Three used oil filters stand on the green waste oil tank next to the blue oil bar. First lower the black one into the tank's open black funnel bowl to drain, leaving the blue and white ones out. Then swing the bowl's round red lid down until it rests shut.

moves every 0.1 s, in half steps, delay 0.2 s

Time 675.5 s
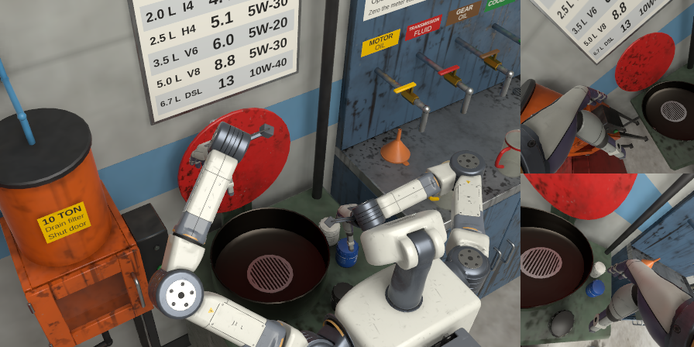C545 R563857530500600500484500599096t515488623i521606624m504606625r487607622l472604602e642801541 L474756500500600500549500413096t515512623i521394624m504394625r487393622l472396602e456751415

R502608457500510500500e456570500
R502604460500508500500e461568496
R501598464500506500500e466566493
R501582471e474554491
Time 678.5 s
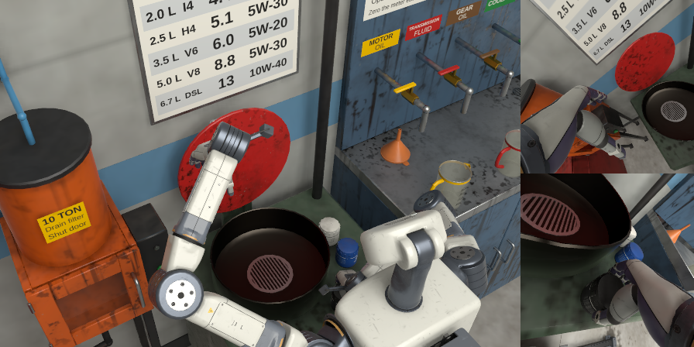C545 R564912517500600500493500600073t515503625i521590626m504591625r488588622l473589609e628834537 L474756500500600500549500413096t515512623i521394624m504394625r487393622l472396602e456752415

hold
Rt502527497i499483499m500491499r500499500l500499501
hold
hold
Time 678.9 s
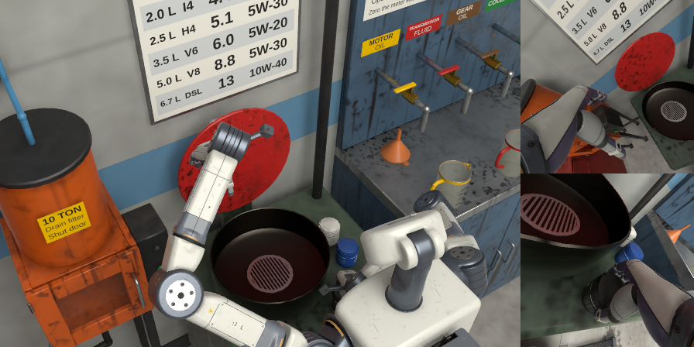C545 R564912517500600500492500600069t515507625i521590626m504591625r488587622l473589609e628834537 L474756500500600500549500413096t515512623i521394624m504394625r487393622l472396602e456752415

hold
R500482503 L493506513504498498500t500489501i500511501m500512500r500512500l500509504
R502460501e501476508 L485512531511498495500
R500428500e505462513 L473522552517496493500t500487501i500513500m500512500r500511500l500506503
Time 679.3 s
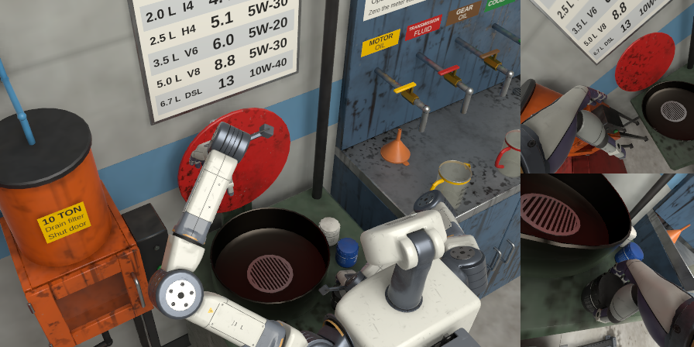C545 R564911517500600500492500600069t515507625i521590626m504591625r488586622l473588610e629833537 L474757501501600501549501413096t515509624i521398625m504397625r488397622l472398604e455752415

R498406499e506452516 L464528568521494491500t500488500i500511500m500512500r500512500l501508503
R498390499e508448516 L458534578525492489500t500488500i500512500m500512500r500512500l501514503
R497386500e506444516 L458536586528492488500t500493500i500505500m500507500r500507500l500509502
R487388508500496500500e499440514 L456538589529492487500t500490500i500505500r500506500l500506500
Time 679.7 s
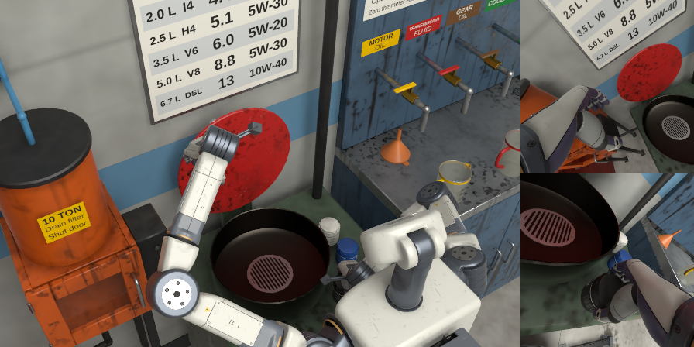C545 R564894517500600500493500600069t515507625i521590626m504591625r488586622l473588610e630824540 L467762515507599515553509416062t515492625i521415625m504415625r488414622l473412609e452757418

R471394516500490500500e495438514 L456538589531492488500t500497500i500504500m500504500
R445414529500484500500e480440510 L454538588531492488500t500501500i500501500m500501500l500502500
R423436538498478499500 L454538588531492488500t501486498i500509499m500506499
R407464547500474500500 L456538589529492487500t500500499i500501500m500501500
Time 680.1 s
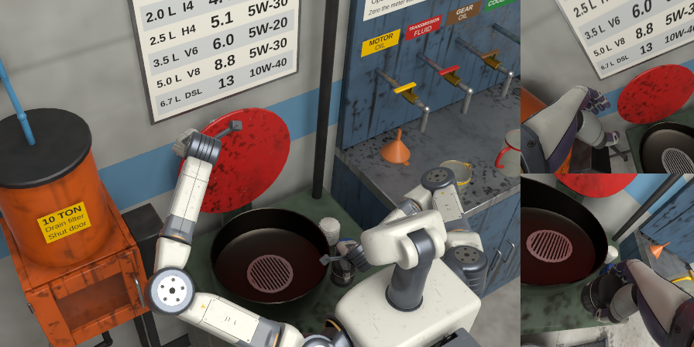C545 R559873520499600500486500599069t515507625i521590626m504591625r488586622l473588610e629812543 L459769534514593535559521422052t515487625i521420625m504419625r488420622l473418609e450765423

R401484552500470500500 L457538590529492487500t500489499i500506500m500504500e498536538
R400494554500470500500 L457538590531492488500t499506500i500496500m500499500e499538539
R399496555502470501500 L457540590531492488500t500505501i500497500e503538544
R399502551502470501500 L467546587528492488500
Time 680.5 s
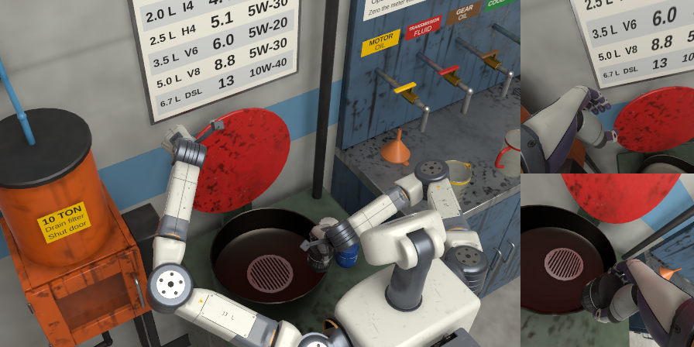C545 R539868530501600499467501594069t515507625i521590626m504591625r488586622l473588610e621807543 L450777554520582554565530430040t515479624i521425625m504422625r488420622l472418609e449772431

R398510552500470503500e449498495 L477554587525492489500
R405526550500472503500 L499564580520494492500t500501500
R412544547500474503500 L517570569515496496500
R428570539502478501500 L530564551510498497500
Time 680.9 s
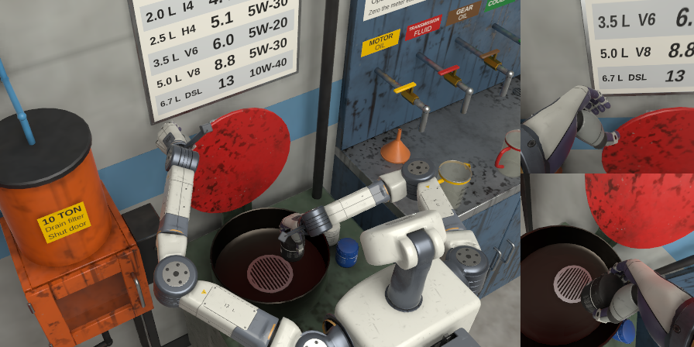C545 R518871541501600499448501585069t515507625i521590626m504591625r488586622l473588610e611807543 L445787571523570568571536439050t515485625i521421625m504421625r488420622l472418609e451781442

R443588531502484501500e457548484 L532552535
R466602517502490501500e466554483 L526536519
R483608507500494503500e476556482 L521528512
R494604501 L511514505
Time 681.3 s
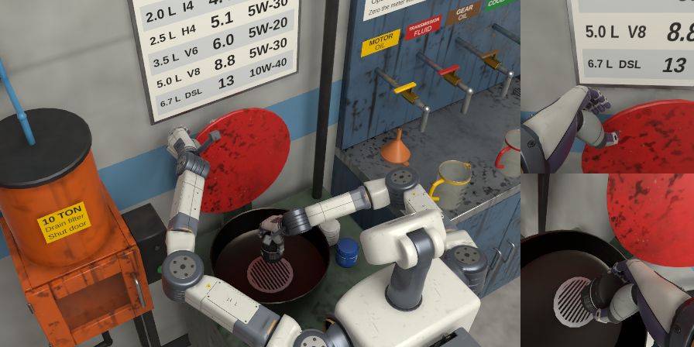C545 R506887548501600499438501578069t515507625i521590626m504591625r488586622l473588610e601816539 L451799580523567571572537441050t515486625i521421625m504421625r488420622l472418609e453787449

R500590500
R501566498502500501500
R503542500
R501526498
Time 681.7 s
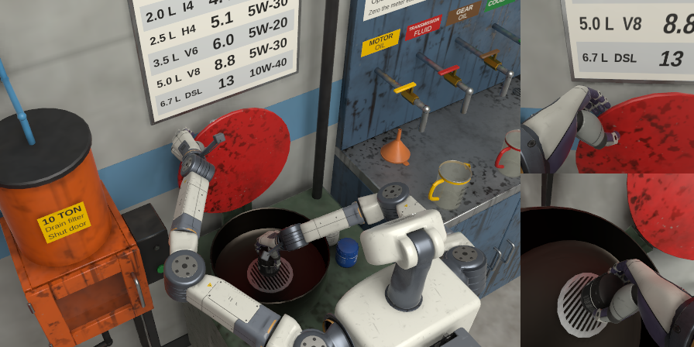C545 R505906548500600499437501577069t515507625i521590626m504591625r488586622l473588610e598827536 L452801581523567571572537441050t515486625i521421625m504421625r488420622l472418609e454788450

R501520498
R501510498
hold
hold
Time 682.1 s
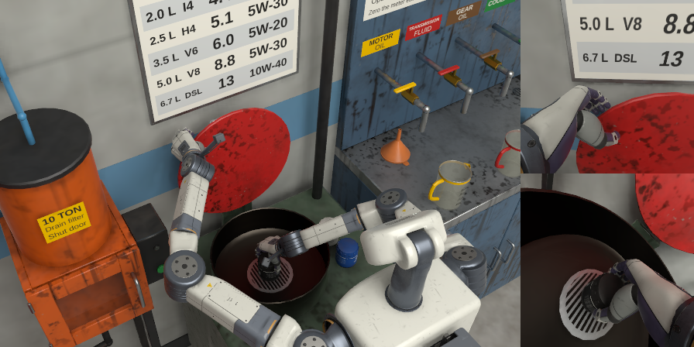C545 R505910548500600500437500577069t515507625i521590626m504591625r488586622l473588610e598829535 L452800581523567571572538441050t515486625i521421625m504421625r488420622l472418609e454788450

hold
R500498500
hold
hold
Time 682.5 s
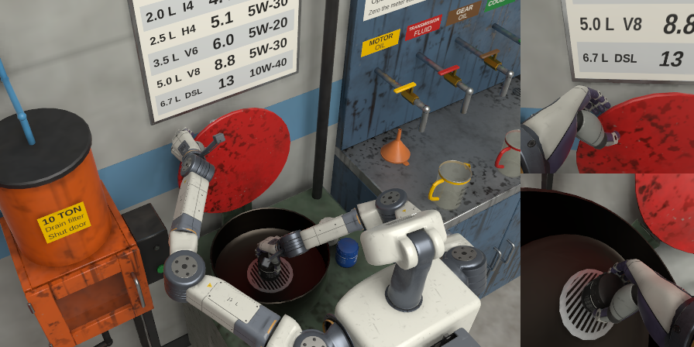C545 R505910548500600500437500577069t515507625i521590625m504591625r488586622l473588610e598829535 L452800581523567571572538441050t515486625i521421625m504421625r488420622l472418609e454788450

hold
R500498500
hold
hold
